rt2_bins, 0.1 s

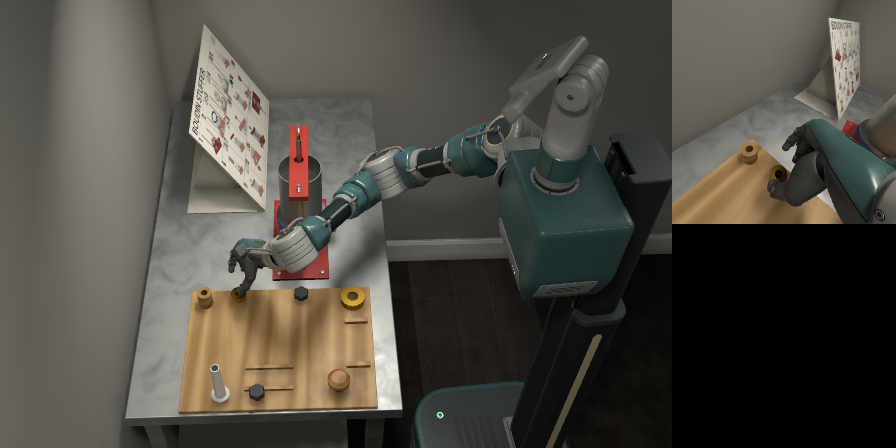R 621 -165 91, 44 13 -89, 28 -96 0, 31, tips 15 15 124, 15 79 125, 6 43 74, -10 40 66, -21 39 60. Base. Camera 518 886 1428, -7 -66 -75, -99 11 0

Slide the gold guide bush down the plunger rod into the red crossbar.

0 128 128 123 128 129 126 173 128 128 128 128 128 128 128 128 128 128 128 128 128 128 128 128 128 128
